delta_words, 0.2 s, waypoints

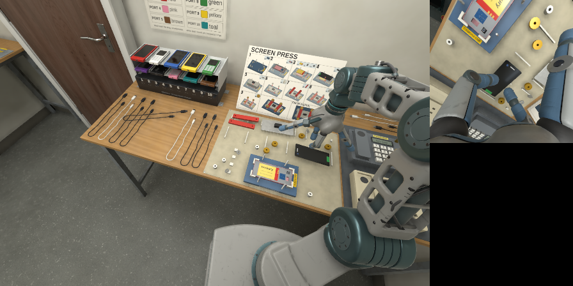R 374 569 437, 0 100 -1, 39 1 92, 21, tips 0 -20 158, 124 0 138, 0 20 158, -124 0 138. Base. Camera 692, 0 80 60, 100 0 0

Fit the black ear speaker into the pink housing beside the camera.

R right 40 down 11 away 39 tipaway 1 cw 26 open 1t500500500i500500500m500500500r500500500 B500500500
